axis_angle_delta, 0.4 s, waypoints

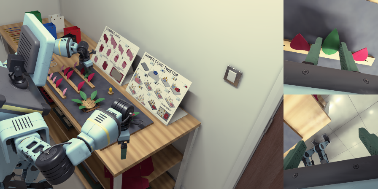R 420 -471 208, 0 0 -100, -35 -94 0, 110. L 637 321 59, 15 1 -99, 7 -100 0, 36. Base. Camera 14 -1089 1062, 50 62 -61, 82 -57 9

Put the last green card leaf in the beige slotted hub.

left position: 0.0 0.0 0.0; gripper: 3.3
